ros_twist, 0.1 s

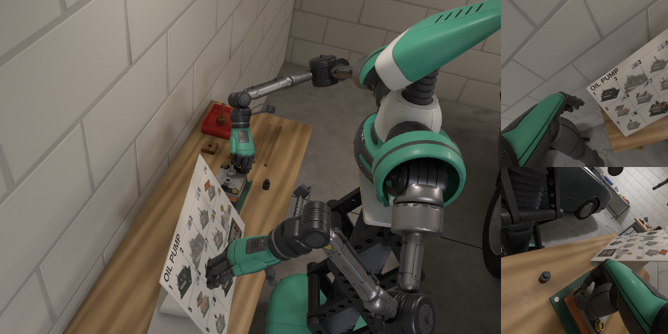R 403 -135 85, 0 0 -100, -30 95 0, 1, tips 21 37 122, 16 61 124, 7 43 66, -10 40 59, -22 41 53. L 371 465 343, 0 0 -100, -100 0 0, 96, tips 15 12 123, 21 -106 124, 4 -106 125, -13 -107 122, -28 -104 102. Base. Camera 390 1023 1132, 0 -74 -67, -99 -9 11

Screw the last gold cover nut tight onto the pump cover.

right_twist: {linear: {x: 0.000, y: 0.000, z: 0.000}, angular: {x: -0.06, y: 0.00, z: 2.05}}
right_gripper: {position: 0.000}
right_thumb: {thumb_x: 0.000, thumb_y: 0.000, thumb_z: 0.000}
right_index: {index_x: 0.000, index_y: 0.000, index_z: 0.000}
right_middle: {middle_x: 0.000, middle_y: 0.000, middle_z: 0.000}
right_ring: {ring_x: 0.000, ring_y: 0.000, ring_z: 0.000}
right_little: {little_x: 0.000, little_y: 0.000, little_z: 0.000}
left_twist: {linear: {x: 0.000, y: 0.000, z: 0.000}, angular: {x: 0.00, y: 0.00, z: 0.00}}
left_gripper: {position: 0.096}
left_thumb: {thumb_x: 0.000, thumb_y: 0.000, thumb_z: 0.000}
left_index: {index_x: 0.000, index_y: 0.000, index_z: 0.000}
left_middle: {middle_x: 0.000, middle_y: 0.000, middle_z: 0.000}
left_ring: {ring_x: 0.000, ring_y: 0.000, ring_z: 0.000}
left_little: {little_x: 0.000, little_y: 0.000, little_z: 0.000}
cmd_vel: {linear: {x: 0.000, y: 0.000}, angular: {z: 0.00}}
